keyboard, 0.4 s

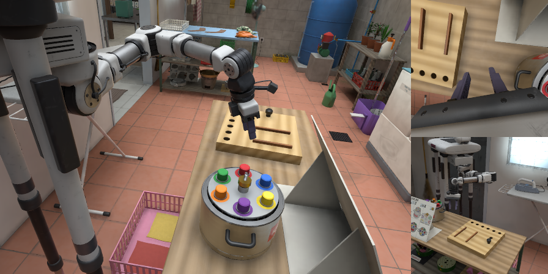R 165 398 703, 30 95 9, 21 2 -98, 43. Base. Camera 570, 4 52 85, 100 -7 0

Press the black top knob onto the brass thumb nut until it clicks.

> d34 f11 w86 i1 q6 l3 z3
